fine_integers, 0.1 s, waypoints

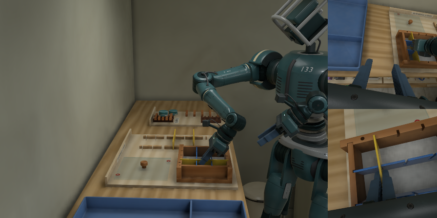R 510 -99 68, 47 -38 -80, -62 -78 0, 3. L 489 185 240, 50 -57 -65, -75 -66 0, 40. Base. Camera 1451 1065 702, -53 -80 -27, -83 55 -2
51005,-9851,6771,26400,-9185,8785,346,48880,18512,23983,23470,-10561,10861,4043,0,0,0

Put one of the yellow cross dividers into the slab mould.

50999,-9840,6444,26514,-9188,8844,12,48825,18519,23974,23468,-10561,10861,4043,1,7,0
